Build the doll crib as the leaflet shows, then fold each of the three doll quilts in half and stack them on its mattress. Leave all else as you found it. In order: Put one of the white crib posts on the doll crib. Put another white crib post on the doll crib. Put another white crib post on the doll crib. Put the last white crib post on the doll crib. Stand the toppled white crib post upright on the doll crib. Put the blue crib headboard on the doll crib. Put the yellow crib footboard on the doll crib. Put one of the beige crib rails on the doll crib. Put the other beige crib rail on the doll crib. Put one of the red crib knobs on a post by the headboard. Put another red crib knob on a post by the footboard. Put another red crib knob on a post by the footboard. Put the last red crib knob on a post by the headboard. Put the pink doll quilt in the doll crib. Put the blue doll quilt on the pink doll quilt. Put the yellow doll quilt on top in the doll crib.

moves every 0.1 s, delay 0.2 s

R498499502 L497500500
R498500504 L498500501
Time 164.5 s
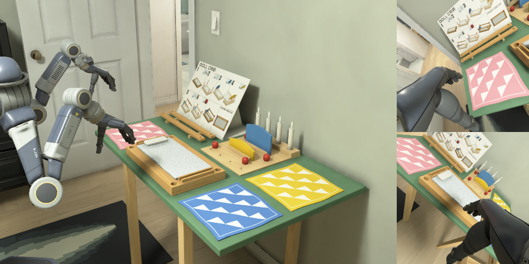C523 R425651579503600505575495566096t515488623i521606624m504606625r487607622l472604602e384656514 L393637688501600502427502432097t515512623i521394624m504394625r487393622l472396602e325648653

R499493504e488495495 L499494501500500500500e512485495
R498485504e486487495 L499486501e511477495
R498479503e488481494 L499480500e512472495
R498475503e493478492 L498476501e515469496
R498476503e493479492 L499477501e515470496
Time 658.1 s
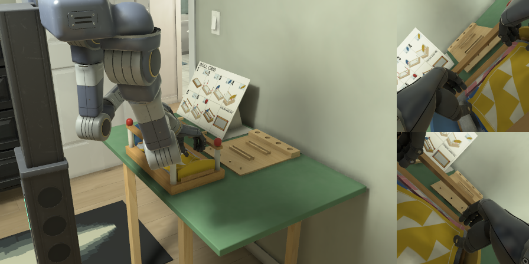C523 R493668602518598510574480564031t515523624i521570626m504570625r488571622l473573610e475619501 L464661639504600502406505465034t515476624i521429626m504428625r488427622l472425609e414626560

R502505500501500499500 L500500499
R501504500
R501502500
L500499499
R500500499
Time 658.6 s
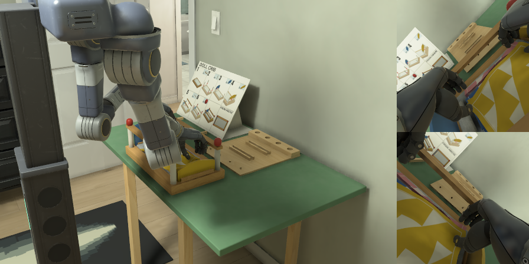C523 R494672603519597512574478564032t515523624i521570626m504570625r488571622l473573610e475619501 L464662639504600502406505465036t515479624i521428626m504428626r488427622l472425609e414626560

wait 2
R500500499
R500501498
R500503498
R499504499
R499503499
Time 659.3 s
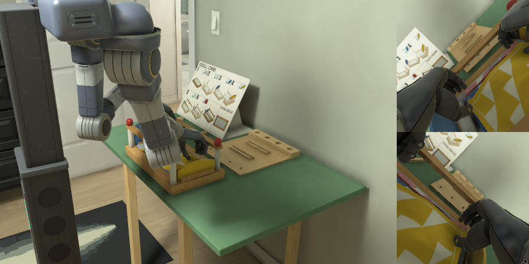C523 R494672603519597512574478564032t515523624i521570626m504570625r488571622l473573610e475619501 L464662639504600502406505465036t515479624i521428626m504428626r488427622l472425609e414626560

R500503499
R500504499
R499504499
R499503499
hold
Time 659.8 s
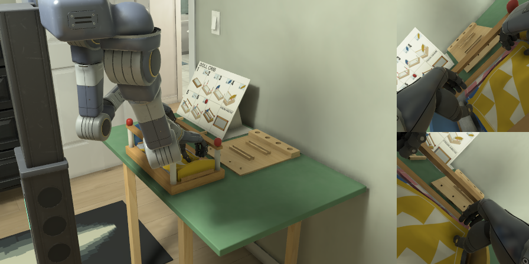C523 R494675603519597512574478564032t515523624i521570626m504570625r488571622l473573610e475619502 L464662639504600502406505465036t515479624i521428626m504428626r488427622l472425609e414626560

R500500499
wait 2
R499500498t501504500i500495500m500496500r500495500l500497500
R498500497t500505500i500494500m500495500r500494500l500496500
R498500497t500505500i500494500r500494500l500496500
R498500497t500502500i500499500r500495500l500495500
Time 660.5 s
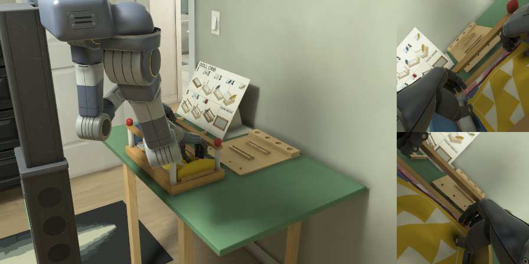C523 R494676603519597512574478564027t515526624i521567626m504568625r488569622l473572610e475619502 L464662639504600502406505465036t515479624i521428626m504428626r488427622l472425609e414626560

R498500497t501506499i500496499m500499500r500494500l500492500
R498500497t500502500i500499500m500497500r500499500l500497500
Rt500506499i500495499m500498500r500496500l500495500
Rt501513496i500492498m500496499
Rt501516495i500490497m500496499r500496500l500496500
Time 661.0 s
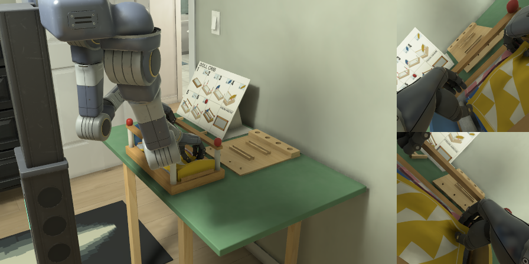C523 R493676602519597512574478564016t515532624i521562625m504564625r488562622l472564610e474619501 L464662639504600502406505465036t515479624i521428626m504428626r488427622l472425609e414626560

Rt501508497i500495498m500497499r500497500l500497500
Rt499488504i500507502m500502501r500505500l500505500
Rt498486504i500509502
Rt498486503i500508502m500502501
Rt500496500i500502500
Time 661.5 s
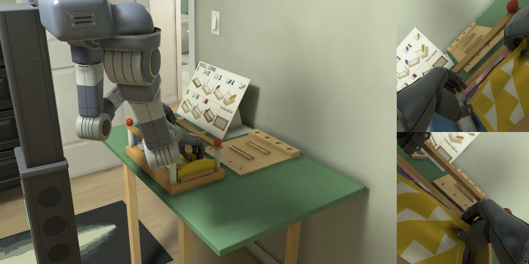C523 R493676602519597512574478564010t516535624i521560625m504562625r488560622l472562610e474619501 L464662639504600502406505465036t515479624i521428626m504428626r488427622l472425609e414626560

Ri500499500
Ri500498499
hold
R499499499500500501500t500500501
R499498499499500502500
R500498499
Rt500501500
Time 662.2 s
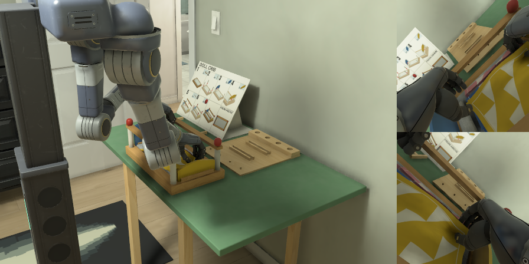C523 R493676602519598512574478564018t515529624i521563625m504563625r488563622l472565610e474619501 L464662639504600502406505465036t515479624i521428626m504428626r488427622l472425609e414626560

Rt500501499
Rt500508499i500496500m500495500r500494500l500494500
Rt500507500
Rt500505500i500496500m500494500r500494499l500493499
Rt500505500i500496501m500494500r500494499l501493499
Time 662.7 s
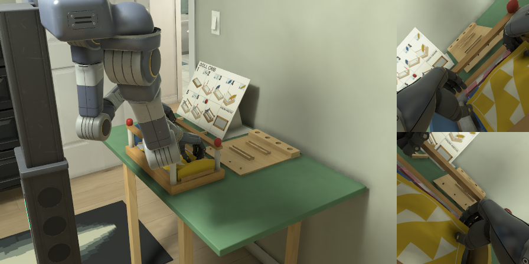C523 R493676602517598511574480564015t515532624i521562625m504562626r488562622l472564610e474619501 L464662639504600502406505465036t515479624i521428626m504428626r488427622l472425609e414626560

Rt500506499i500496500m500494499r500494500l501494500
Rt500506500i500494500m500493499l500495500
Rt499507500i500493500m500493499r500495500l500495500
Rt500507499i500494499m500494499r500495500l500496500
Rt500507499i500492498m501493499
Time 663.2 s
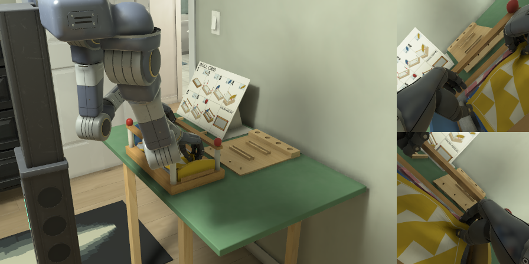C523 R493676602517598511574480564001t515539625i521556626m504554626r488552622l472553609e474619501 L464662639504600502406505465036t515479624i521428626m504428626r488427622l472425609e414626560

Rt500512496m501495498
Rt501521492i499488495m501493496
Rt502530487i498483493m501490494
Rt502530488
hold
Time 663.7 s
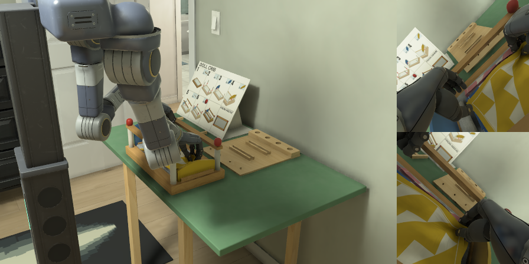C523 R493675602517598511574480564000t516539626i522553626m504552627r488547622l472549609e474619501 L464662639504600502406505465036t515479624i521428626m504428626r488427622l472425609e414626560

Ri495485494
hold
hold
hold
hold
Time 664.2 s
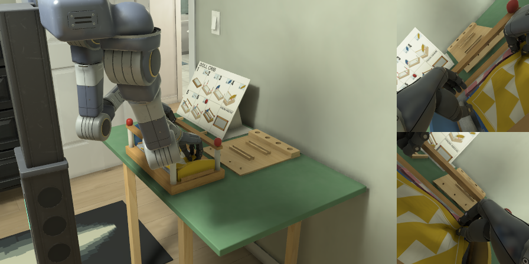C523 R493676602517598511574480564000t515541626i523553627m504553627r488547622l472549609e474619501 L464662639504600502406505465036t515479624i521428626m504428626r488427622l472425609e414626560

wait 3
R499498499500500501500
R499495499
R500493498499500502500
R499491498498500503500
R499490499498500503500
R499490499499500503500
